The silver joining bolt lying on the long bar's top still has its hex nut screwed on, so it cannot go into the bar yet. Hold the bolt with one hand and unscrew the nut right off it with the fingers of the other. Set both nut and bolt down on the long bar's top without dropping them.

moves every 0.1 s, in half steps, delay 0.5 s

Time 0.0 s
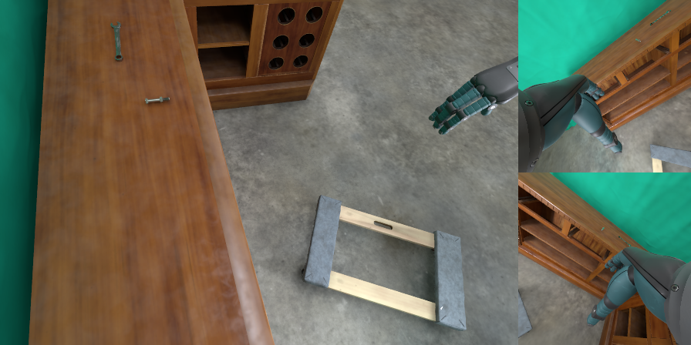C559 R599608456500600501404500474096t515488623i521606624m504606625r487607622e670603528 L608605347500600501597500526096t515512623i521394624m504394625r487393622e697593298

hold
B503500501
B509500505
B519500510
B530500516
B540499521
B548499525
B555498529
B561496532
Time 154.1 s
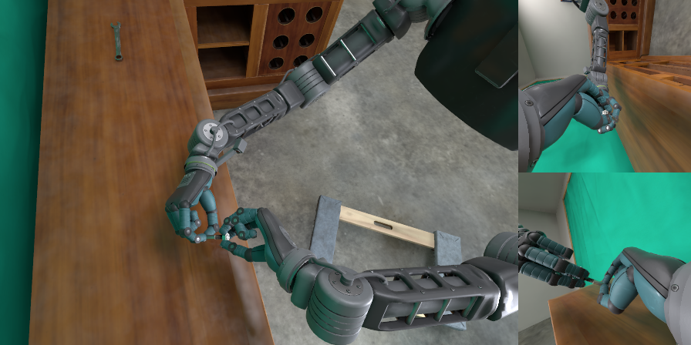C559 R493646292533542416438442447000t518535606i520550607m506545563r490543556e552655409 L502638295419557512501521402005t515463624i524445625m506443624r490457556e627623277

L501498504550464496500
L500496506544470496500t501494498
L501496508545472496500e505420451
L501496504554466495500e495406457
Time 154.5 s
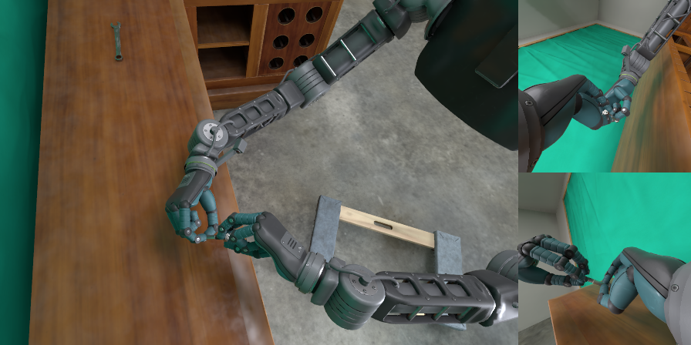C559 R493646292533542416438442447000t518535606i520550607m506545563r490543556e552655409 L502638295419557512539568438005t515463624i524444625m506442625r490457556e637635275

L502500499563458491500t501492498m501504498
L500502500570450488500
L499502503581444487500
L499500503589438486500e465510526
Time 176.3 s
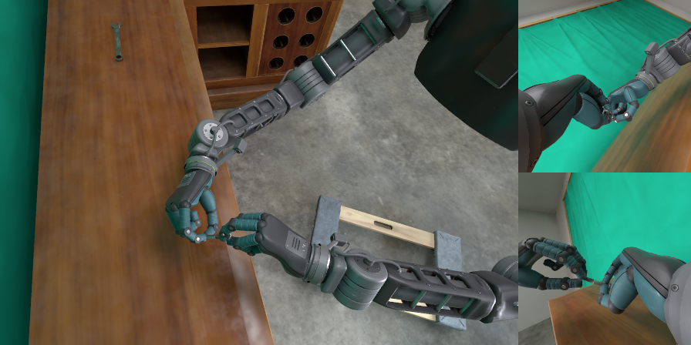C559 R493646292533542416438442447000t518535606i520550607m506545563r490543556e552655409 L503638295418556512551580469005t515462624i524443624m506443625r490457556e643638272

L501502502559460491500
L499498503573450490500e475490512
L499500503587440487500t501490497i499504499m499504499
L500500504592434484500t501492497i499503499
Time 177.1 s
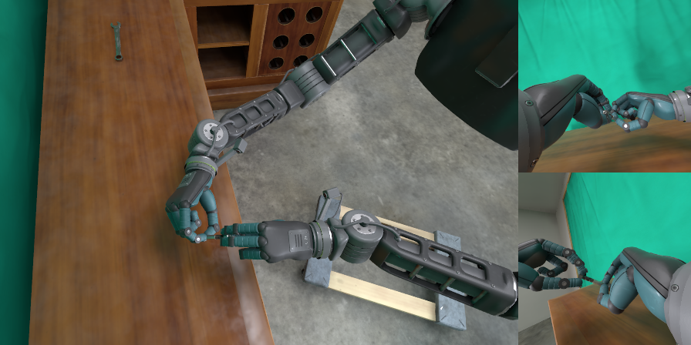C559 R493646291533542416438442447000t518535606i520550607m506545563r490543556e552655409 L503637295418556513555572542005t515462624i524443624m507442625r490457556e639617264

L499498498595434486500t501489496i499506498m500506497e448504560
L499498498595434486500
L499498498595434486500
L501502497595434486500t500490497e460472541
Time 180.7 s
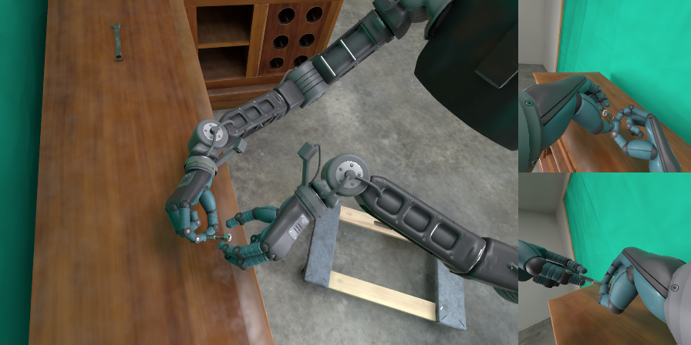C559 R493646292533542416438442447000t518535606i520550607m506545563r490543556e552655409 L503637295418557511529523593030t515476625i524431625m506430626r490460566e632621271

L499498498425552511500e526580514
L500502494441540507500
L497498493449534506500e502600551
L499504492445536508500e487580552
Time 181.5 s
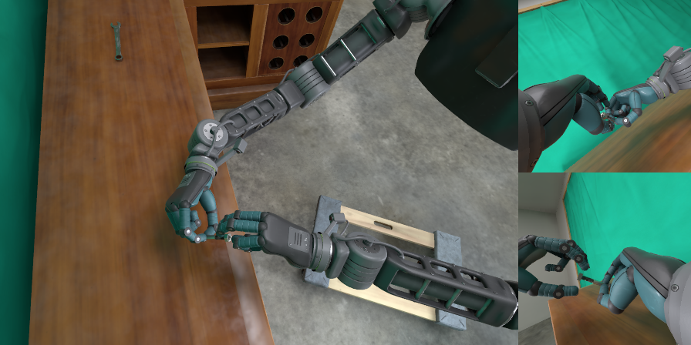C559 R493646292533542416438442447000t518535606i520550607m506545563r490543556e552655409 L503637296418557512554582483030t515476625i524431625m506430626r490460566e644628266

L497496499404566511500
L499498498402566511500
L499498498402566511500
L499498498404566511500
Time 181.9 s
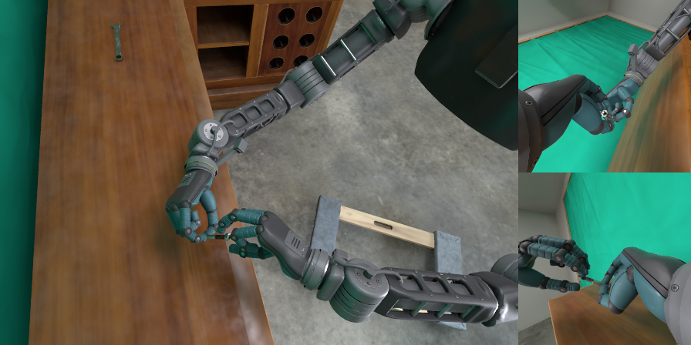C559 R493646292533542416438442447000t518535606i520550607m506545563r490543556e552655409 L503638295418556511530559426030t515476625i524431625m506430626r490460566e635633275

L498498501404566511500
L498498501404566511500
L498498501402566511500
L499498498402564513500
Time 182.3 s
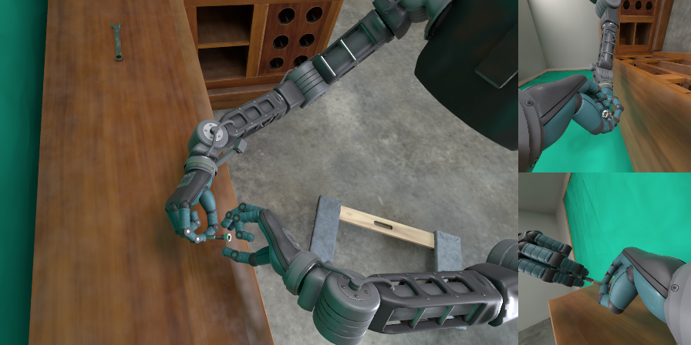C559 R493646291533542416438442447000t518535606i520550607m506545563r490543556e552655409 L503637294418555512490507401030t515476625i524431625m506430626r490460566e625620277

L500498500404564513500
L500500500404564513500
L500500504404566513500
L501502504404566513500e518480478
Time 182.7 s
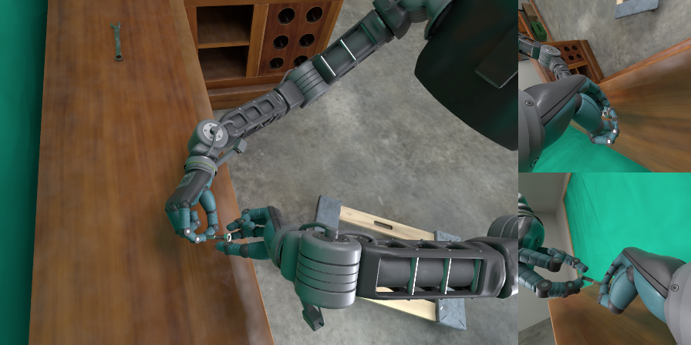C559 R493646292533542416438442447000t518535606i520550607m506545563r490543556e552655409 L503637294418556513448438441030t515476625i524431625m506430626r490460566e616602284

L501500502404564513500
L500500504413558513500
L501500502445536508500
L501500502480514503500
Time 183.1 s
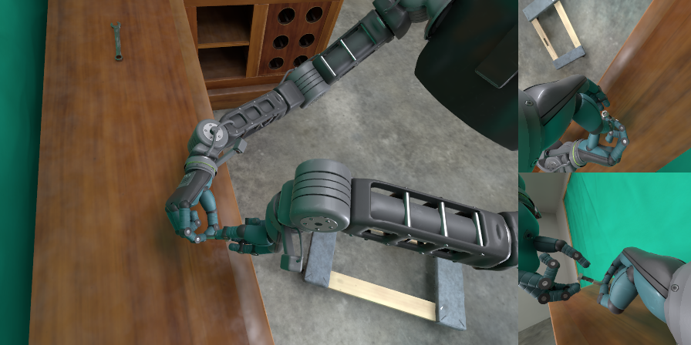C559 R493646291533542416438442447000t518535606i520550607m506545563r490543556e552655409 L503637294418556512445417509030t515476625i524431625m506430626r490460566e616597282

hold
hold
L500500500502498499500t500494500i500504500m500506500
L500502500504498499500
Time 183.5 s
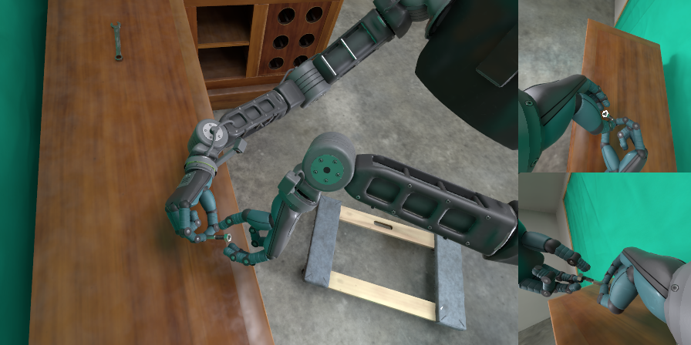C559 R493646292533542416438442447000t518535606i520550607m506545563r490543556e552654409 L503637294418556512476448582030t515476625i524431625m506430626r490460566e620591278

L500502500504498499500t500494500i500504501m500506500
L500500500504496500500t500495500i500504501m500506500
L500500500504496500500t500495500i500505500m500506500
L500500500504496499500t500495500i500507500m500506500
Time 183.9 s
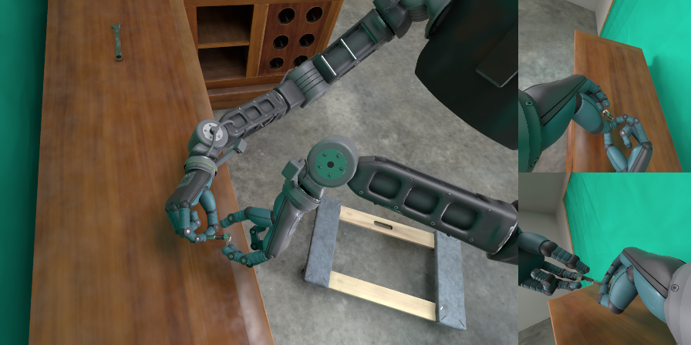C559 R493646292533542416438442447000t518535606i520550607m506545563r490543556e552654409 L503637294418556512478450584030t515476625i524431625m506430626r490460566e620591278

L500500500504498499500t500495500i500506500
L499498498508496499500t500495499i499504499m500503499
L499500498525484497500t500490497i499505498m500505498r500500498
L499500498545468494500t501488495i499506497m500506497r500500497
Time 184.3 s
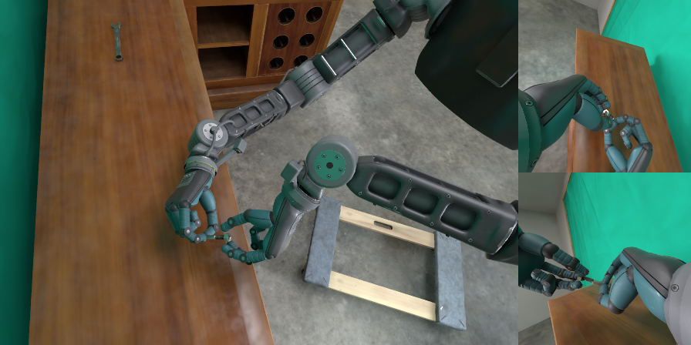C559 R493646292533542416438442447000t518535606i520550607m506545563r490543556e552654409 L503637294418556512477449583018t515469625i524436626m506438626r490460566e620592278

L499498498569452491500t501491497i499505498m500504498
L501498497586442489500t501491497i499506498m499505498r500500497
L500500496593436486500t501488496i498507498m499506497r500500497
L501500497595436486500t501486495m499507497
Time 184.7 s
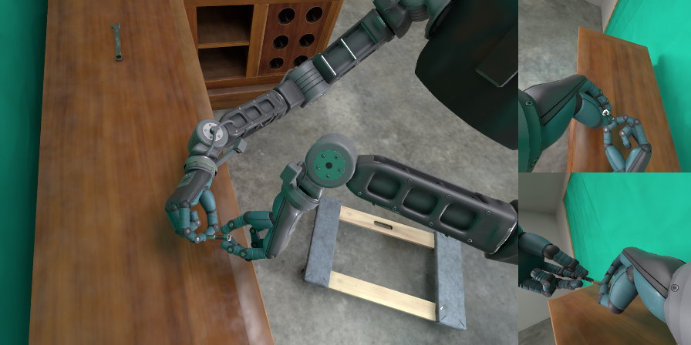C559 R493646292533542416438442447000t518535606i520550607m506545563r490543556e552654409 L503637294418556512473444579008t515465625i524442626m506443626r490460566e620592278

L502500499596434487500r500500497
L502500499596434487500m500506498
L502500499596436487500t501487496i499507498r500499497
L502500499596436487500
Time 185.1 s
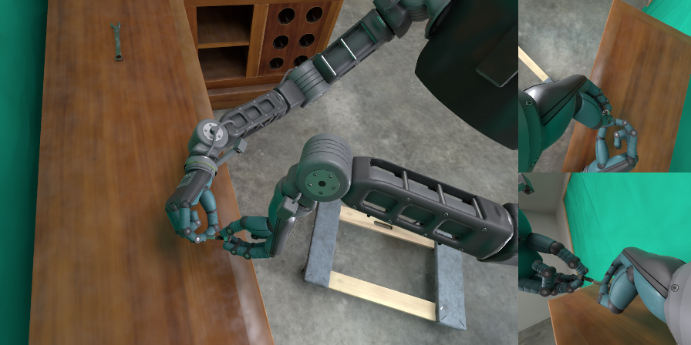C559 R493646291533542416438442447000t518535606i520550607m506545563r490543556e552654409 L503637294418556512449419529005t515464624i524443625m506444625r490460562e616597282

L502502499596434487500
L504502499596434487500t500490497i499505498m500504498r500499499
L504502499595434490500t500492497i499504498m500503498
L503500501595434490500t499493498i499503499m500502499r500499499
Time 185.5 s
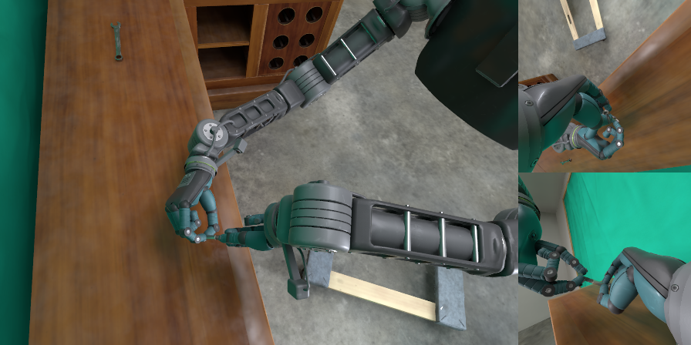C559 R493646291533542416438442447000t518535606i520550607m506545563r490543556e552654409 L503637294418556511444428459004t516463624i523443625m505445625r490460559e615601284

L503500503596434489500t499494498i499502499r500499500
L503500503596434489500t500493498i499503499r500500501
L503502503595434490500t500492498
L503500503593436491500
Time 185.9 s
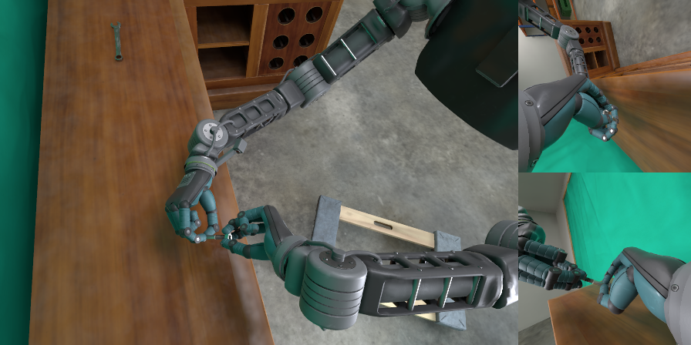C559 R493646291533542416438442447000t518535606i520550607m506545563r490543556e552654409 L503637294419557512472480406004t516463624i524444626m506445625r490458557e620612280

L503500503576448493500m500504498
L502498506558460495500
L500496506545468496500t500494498m500503499e521464458
L501494508544470496500t500495498e510420443
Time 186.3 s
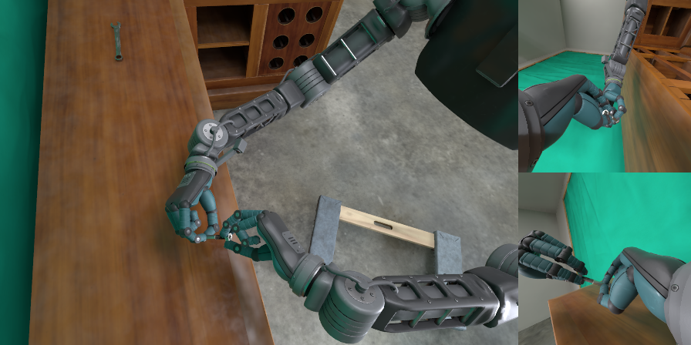C559 R493646292533542416438442447000t518535606i520550607m506545563r490543556e552654409 L503638295419557512524552418005t515464624i524443625m506444625r490457557e636634275

L502496506548468497500i500503499r500500501
Rt502519491i505480480 L503498501553464493500
L503504501557462491500t501493498i499503499
L501502502563456491500t501492498m500504498
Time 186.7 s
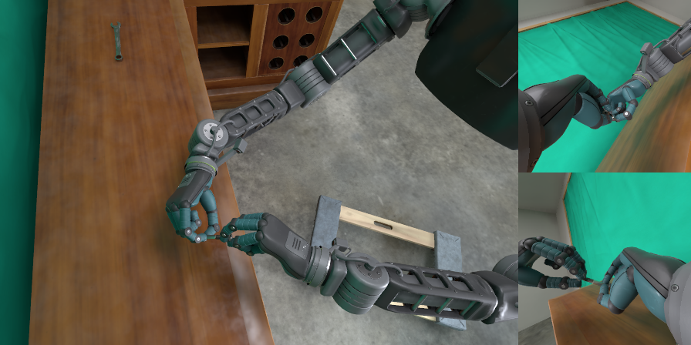C559 R493646292533542416438442447000t518535606i520550607m506545563r490543556e552654409 L503638295419557512549578461005t515463624i524443625m506444625r490458557e643639273

L501500502577446488500i499504499r500500499e475496514
L501500502589438486500
L499500503593436486500e456516536
L501500504577446488500t500493498i499503499
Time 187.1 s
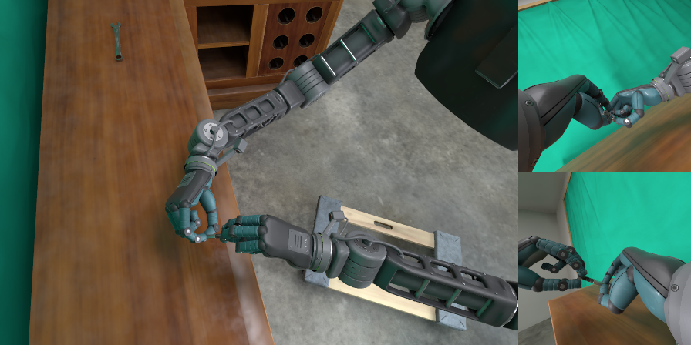C559 R493645291533542415438442447000t518535606i520550607m506545563r490543556e552655409 L503637295418556513556583501006t515464624i524443625m506444626r490458558e643623264

L506496504542470493500t500494498m501503498
Lt500495498r500500501
L504496500t500495499i499503499m500503499
Lr500500502
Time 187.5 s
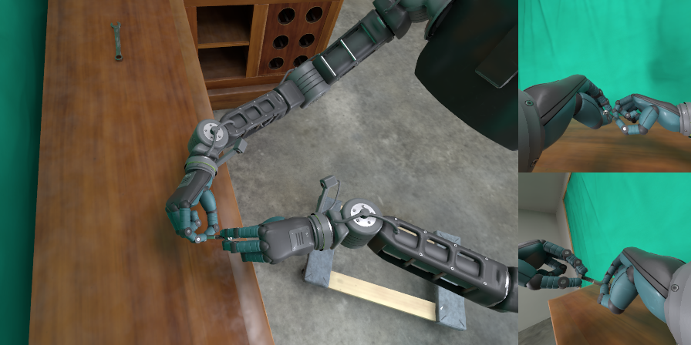C559 R493646291533542416438442447000t517535606i520550607m506545563r490543556e552655409 L503637295418556512548555568005t515464624i524443625m506444626r490458557e636623268

Lt500493498i499504499m500504498r500500501
Lt500494498i499503499
Lt500496498m500503498
Lt500497499i499503499m500502499r500501501
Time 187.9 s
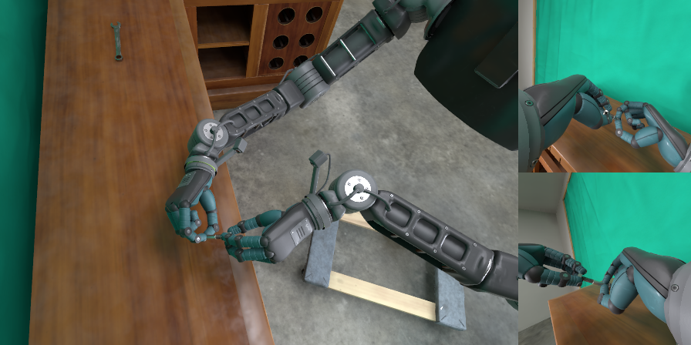C559 R493645291533542416438442447000t517535606i520550607m506545563r490543556e552655409 L504637295418556512535532588006t515464624i524443626m507444625r490458557e634624271

L500498500t500498500i500501500
L498500501496502500500t500499500i501500500m501500500r500499500
L496502501t500501500i500498500m500498500r500499499
L497500503496504500500t500503500i500496500m500496500
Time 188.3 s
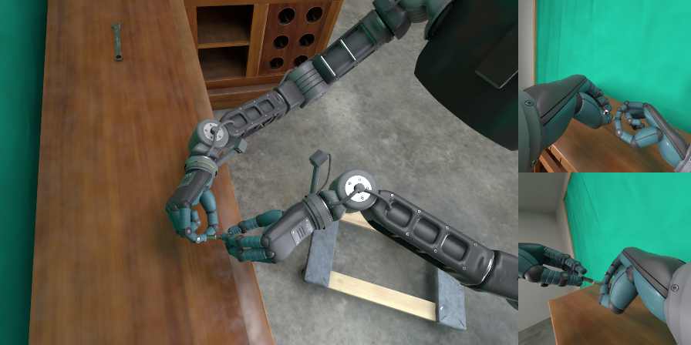C559 R493645291533542416438442447000t517535606i520550607m506545563r490543556e552655409 L504637295418556512535532588006t515463624i524443626m507444626r490458559e634624271

L499500503496504501500t500509500i499491500m500490500r500501501
L500500500494504502500t500512499i499488499m500486499r500502504
L500500500486510503500t500508500i499492500m500491500r500501505
L500500500467522504500i500497500m499497500r500501505
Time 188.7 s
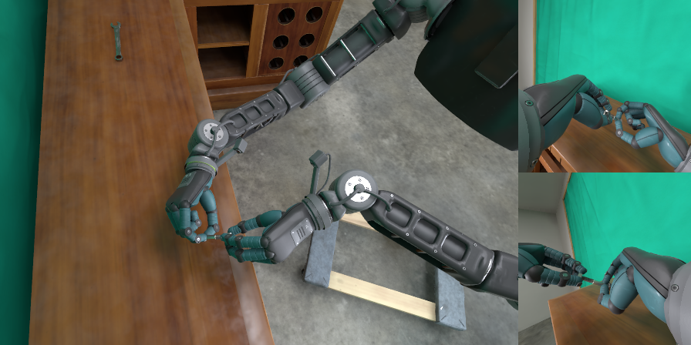C559 R493646291533542416438442447000t517535606i520550607m506545563r490543556e552655409 L503637295418557512535532588007t515465625i525442626m507443626r490458560e634624271

L500500500445538508500e526480473
L502500499423552512500m500501500
L502498499411562512500r500500501
L502500499407564514500
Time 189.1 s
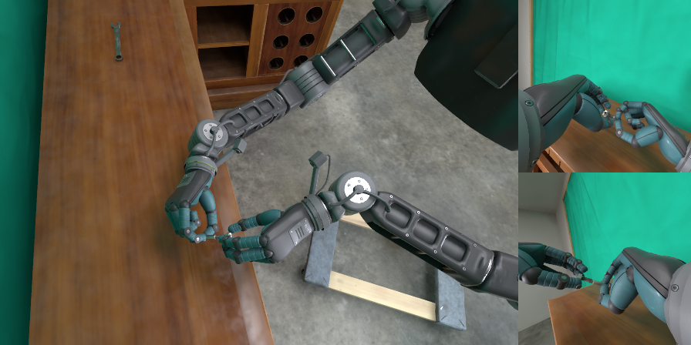C559 R493646292533542416438442447000t517535606i520550607m506545563r490543556e552655409 L503637295418556512538536585028t515474624i524432625m507431625r490459561e634624270

L501500502411562512500e528544500
L501504502418556509500
L500506496424550507500e504592544
L501506491422552508500
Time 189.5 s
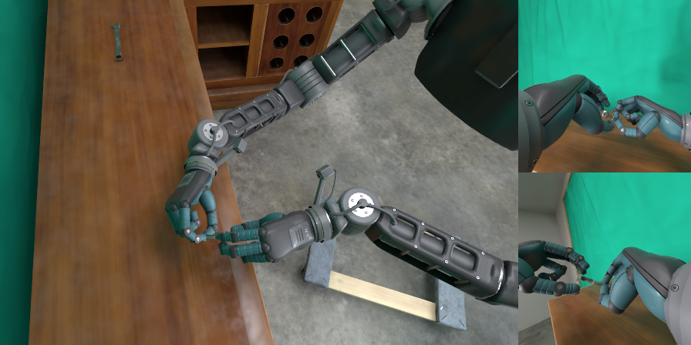C559 R493646292533542416438442447000t517535606i520550607m506545563r490543556e552655409 L503637295418556512552563558031t515476625i524430626m506431626r490460565e638621266

Rt504519490 L502500493415560513500e461514534
L500500496409566513500
L499496498404568513500
L497496499404566511500
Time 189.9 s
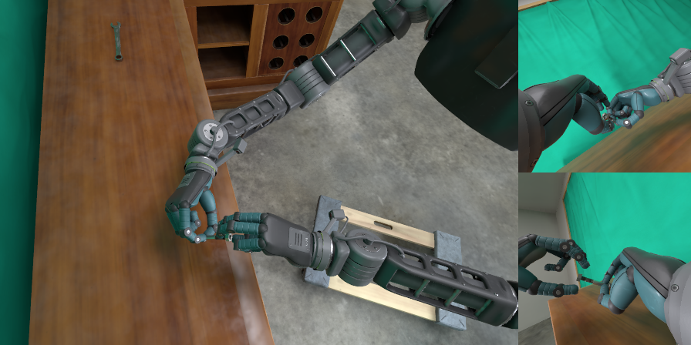C559 R493646291533542416438442447000t517535606i520550607m506545563r490543556e552655409 L503637296418556512555583486031t515476625i524430626m507431625r490460566e644627266

L497498499404566511500
L499498498404566511500
L499498498404566513500
L499498498404566513500
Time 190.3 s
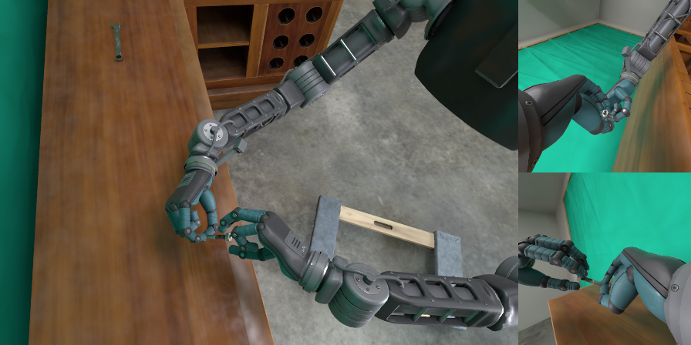C559 R493646292533542416438442447000t518535606i520550607m506545563r490543556e552655409 L504638295418556512530559425030t515476625i524431626m507431625r490460566e637632272

L500500500404566511500
L498498501404564511500
L498498501404564513500
L498498501404564513500
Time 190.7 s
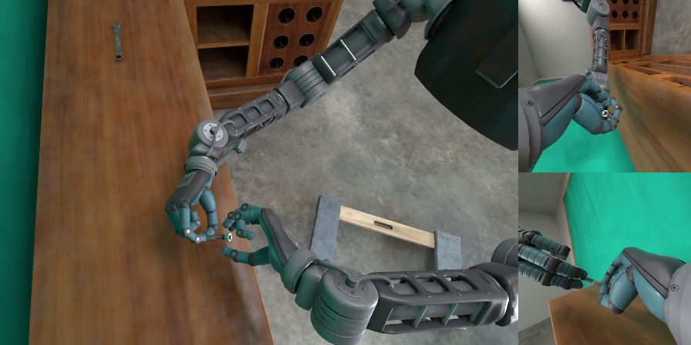C559 R493646291533542416438442447000t518535606i520550607m506545563r490543556e552655409 L503637294418556512478489403030t515476625i524431626m507431625r490460566e621611278

L501500502404564513500
L499500503404564513500
L501500502404566513500e511476485
L501500502404566513500
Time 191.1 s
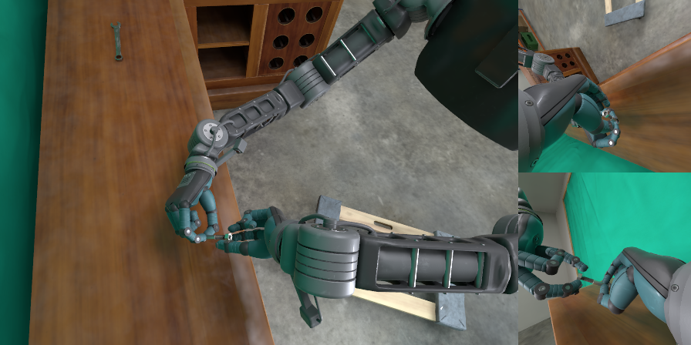C559 R493646292533542416438442447000t518535606i520550607m506545563r490543556e552655409 L503637294418556512446432450030t515476625i524431626m507431625r490460566e616599283

L501500504405564514500
L501500504430548512500
L501500502465524505500
L499500498
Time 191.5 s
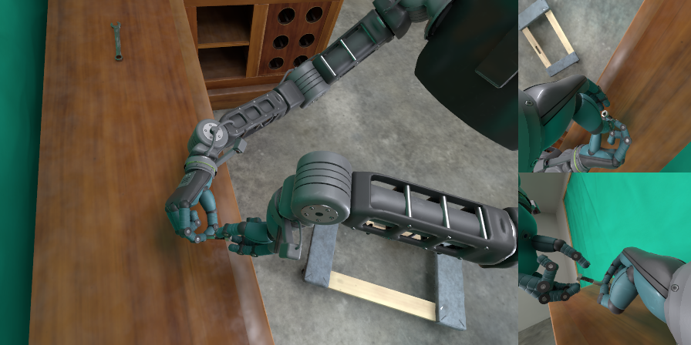C559 R493646292533542416438442447000t518535606i520550607m506545563r490543556e552655409 L503637294418556512446418519030t515476625i524431626m507431625r490460566e617594282

hold
Lt500498500i500503500m500502500
Lt500494500i500507500m500505500
L500500500502498499500m500506500
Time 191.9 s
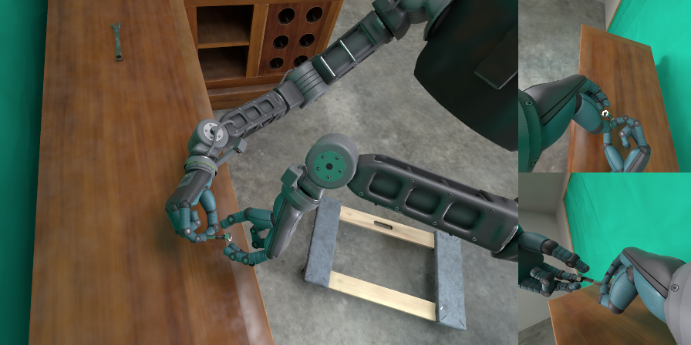C559 R493646292533542416438442447000t518535606i520550607m506545563r490543556e552655409 L503637294418556512476447581030t515476625i524431626m507431625r490460566e620589278

L500500500504498500500t500494500i500507500m500506500
L500500500504496500500t500495500i500507500m500506500
L500500500504496500500t500495500i500506500m500506500
L500498500504498499500t500495500m500505500
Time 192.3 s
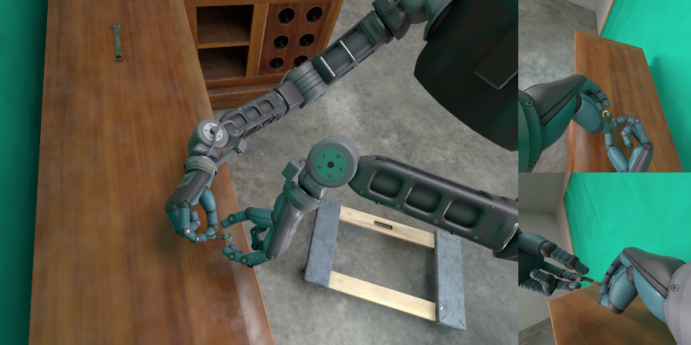C559 R493646292533542416438442447000t518535606i520550607m506545563r490543556e552655409 L503637294418557512478450584030t515476625i524431626m507431626r490460566e620589278

L500500500504498499500t500497499i499503499m500502499
L499500498504498499500t500493497i499505498m499503498r500500499
L500500500516488498500t500491497i499506498m499504498r500500497
L499498498537474495500
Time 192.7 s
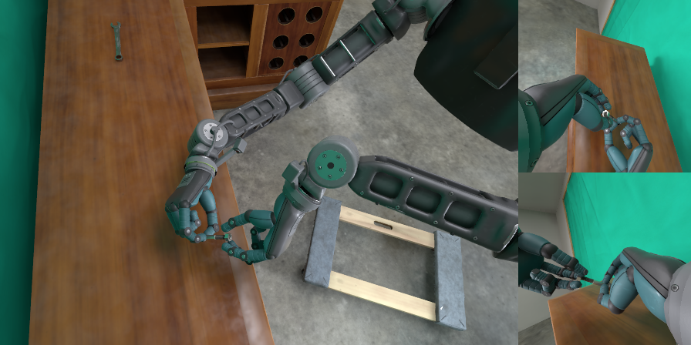C559 R493646292533542416438442447000t518535606i520550607m506545563r490543556e552655409 L503637294418556512477448582015t515469625i524440626m507438626r490460566e620589278

L499498498561458492500m500504498r500500497
L499498498581446489500t501491498m500505498r500500497
L499500498591438487500t501490497i499504499m500506498
L501500497595434486500t501488496i499505498m500506497r500500497
